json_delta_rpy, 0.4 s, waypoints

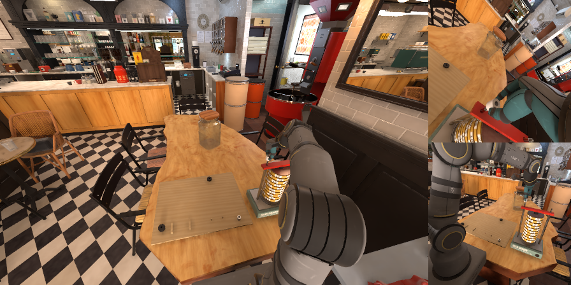R 475 -201 371, 0 0 -100, 99 -15 0, 6, tips 13 26 104, 14 51 105, 6 38 52. Base. Camera 26 141 788, 81 -17 -56, -20 -98 0

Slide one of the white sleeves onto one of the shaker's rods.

{"arm": {"position": {"x": -0.2, "y": -1.8, "z": -9.5}, "rotation": {"roll": -0.7, "pitch": -0.9, "yaw": 0.0}, "grip": 0.00, "thumb": {"thumb_x": 2.0, "thumb_y": 15.1, "thumb_z": -5.1}, "index": {"index_x": 1.2, "index_y": -14.9, "index_z": -5.2}, "middle": {"middle_x": 0.0, "middle_y": -0.4, "middle_z": 0.4}}, "base": {"forward": 0.2, "left": -0.1, "turn_left": 0.0}}
